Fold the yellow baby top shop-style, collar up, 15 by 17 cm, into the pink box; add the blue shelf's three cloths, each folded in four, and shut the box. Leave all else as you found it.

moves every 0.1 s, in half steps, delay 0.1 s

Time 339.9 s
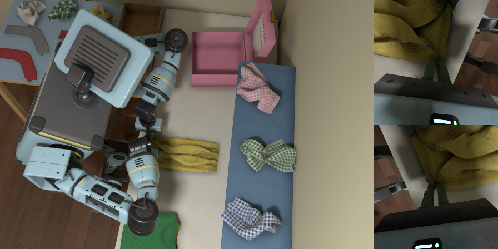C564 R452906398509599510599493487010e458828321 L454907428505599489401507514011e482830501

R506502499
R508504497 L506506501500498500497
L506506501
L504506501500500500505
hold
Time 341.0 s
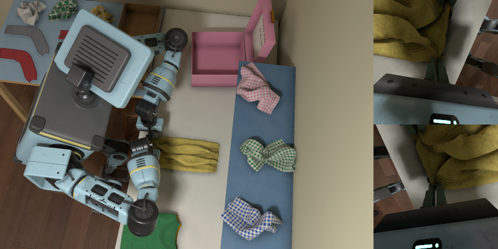C564 R453906398508599510599493487005e458827320 L456906428505599488401507514005e482830502

hold
R502502500
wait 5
R500502500500500500495 L500502500500500500495
hold
L500502502502500500500
R502504500 L502502502
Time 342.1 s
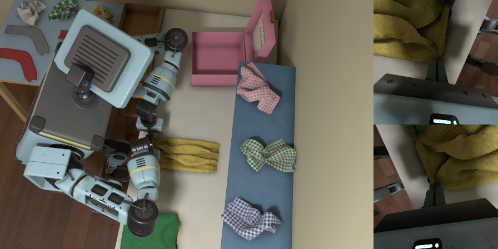C564 R454906398508599510599493487002e458827320 L456907428506599488401507514002e482830502

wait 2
R502502500
hold
R500498500 L502498500
R500492500 L502492500
R500486500 L502486500
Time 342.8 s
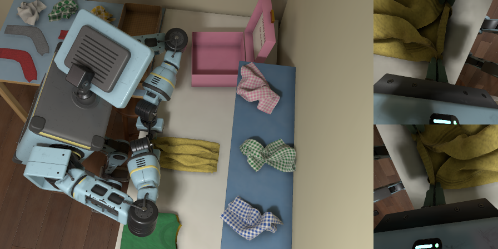C564 R454905398508599510599493487002e458827320 L456906428506599489401507514002e482829502

R500480500 L500480500
R500478500 L500478500
R500478500 L500478500
R500480500 L500480500
R498484500 L500484500
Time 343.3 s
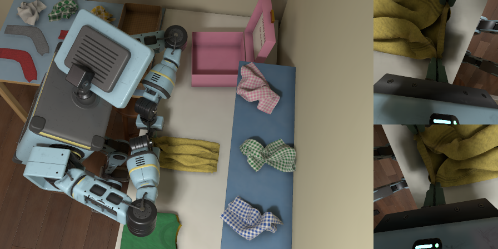C564 R454900398508599510599493487002e457823319 L456900428506599488401507514002e482826503

hold
R500498500 L500498500
hold
hold
R500490500 L500490500
R500478498 L500478500500500502500
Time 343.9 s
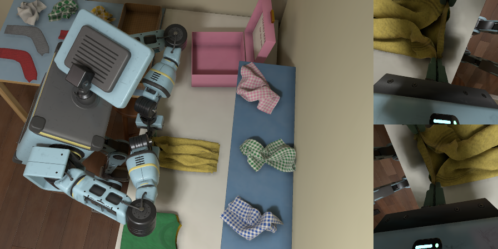C564 R454898398508599510599493487002e457822319 L456898428506599489401507514002e482825503

R500468498 L500468500
R500464500 L502464500
R500462500 L502462500
R500460500500500502500e495468497 L502460502e494468501
R500458500 L502458500502500502500
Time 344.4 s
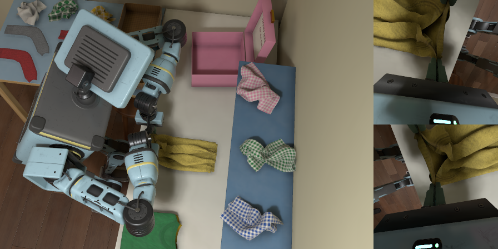C564 R454889398508599510599494487002e456818318 L456890428505599488401506514002e481820504

R502458500 L502458500
R502460498 L502462500
R502462498498500502500 L502464500
R502464500 L502464500500500502500
R502464502500500502500 L504464499
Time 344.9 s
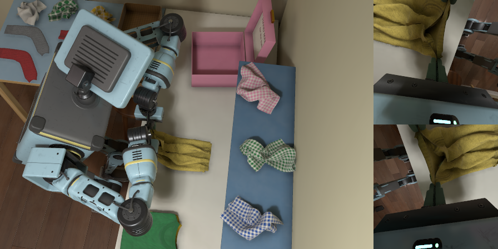C564 R454877398506599510599495487002e453809317 L457878428503599489401505514002e480812505

R502464500501500504500 L504464499501500504500
R502462498 L504462499
R504464499500500502500 L504464499500500502500
R506466499500500502500e491478497 L504466499500500502500e493478505
R506470499501500504500 L506470499501500504500
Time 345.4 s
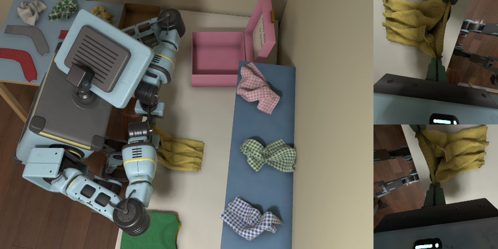C564 R455868397504599510599497487002e451805316 L458868427501599490401502514002e478807507

R506474499501500504500 L506474499
R508482499 L508482499500500502500
R510488498501500504500 L510490498501500504500
R516494498501500506500 L514496498501500506500
R522500497501500506500 L520498497501500506500
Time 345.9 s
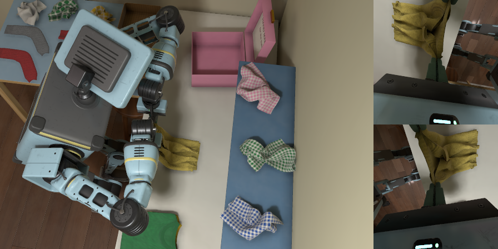C564 R457863397501599511599501487002e450803315 L460864427498599490401499514002e478805508

R528502496501500506500 L528500496501500506500
R534502497501500506500 L536502495501500506500
R538502496501500506500 L538502494501500506500
R538502494501500508500 L536502495501500506500
R530500495501500508500 L530500495501500508500
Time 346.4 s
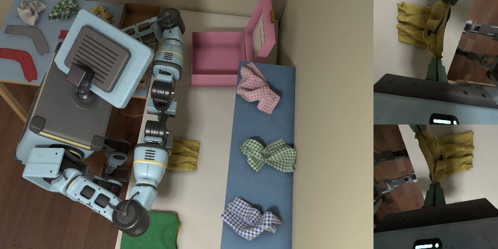C564 R467864396494599512599508487002e452807315 L470864426492599491401493514002e478809508

R522500497501500506500e503500504 L524500496501500506500
R512500498 L514500498501500504500
R504500499
hold
hold
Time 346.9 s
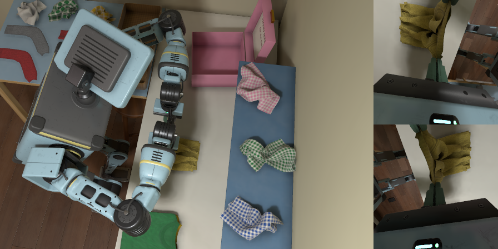C564 R470864395491599512599510487002e452807315 L473864425488599491402489514002e479810507

hold
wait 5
R510504498500500502500 L510504498
R522506497 L520506497500500502500
R530510495501500504500 L528508496501500504500
R534510497 L534510495e503506493
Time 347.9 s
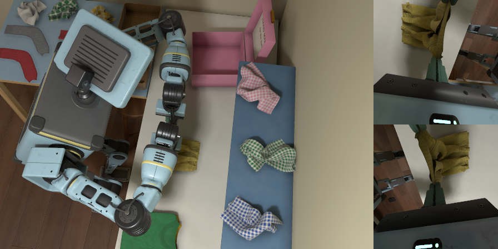C564 R473864395490599512599511487002e452808316 L476865425487599491402488514002e479811506

R536510497501500504500 L538512494500500502500e503502491
R538512494 L538510494500500502500
R540514494500500502500 L540512494501500504500
R540514494500500502500 L540514494
R538514494500500502500 L538514494500500502500
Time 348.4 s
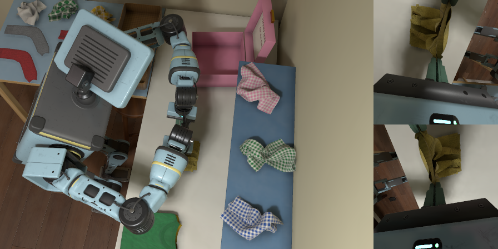C564 R484868393487598513598515487002e455813318 L487869423484598492402485513002e481814503

R534516495500500502500 L534516495500500502500
R532518495500500502500e508508511 L532518495
R532520495e506506513 L532518495
R530522497 L530522495500500502500
R528524496500502502500 L529524493
